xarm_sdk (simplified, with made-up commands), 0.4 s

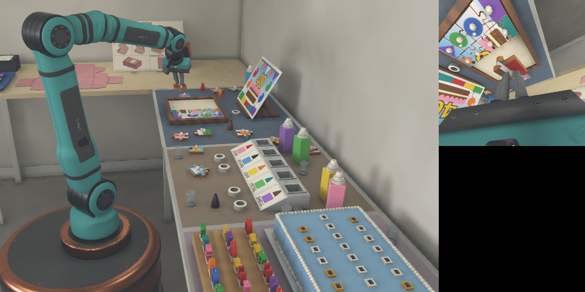R 484 335 153, 23 39 -89, -86 51 -1, 12. Base. Camera -8 -1494 710, 32 85 -41, 94 -34 2
arm.set_servo_cartesian([484.4, 334.9, 152.6, -179.7, 26.9, -120.2])
arm.set_gripper_position(93)
base.move(0.0, 0.0, 0.0)

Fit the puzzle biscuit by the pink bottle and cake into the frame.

arm.set_servo_cartesian([476.3, 361.5, 69.9, -179.8, 27.4, -121.5])
arm.set_gripper_position(78)
base.move(-0.1, -0.1, 0.0)
